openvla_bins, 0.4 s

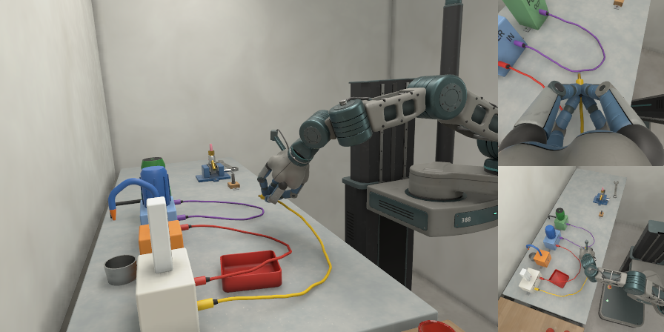R 59 74 990, -37 60 71, 90 43 11, 6, tips 0 -10 158, 10 0 159, 0 15 157, -16 0 157. Base. Camera 391, -6 -98 -21

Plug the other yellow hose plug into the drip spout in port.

106 140 89 126 70 117 0 128 128 128 128 128 128 128 128 128 128 128 128 128 128 128
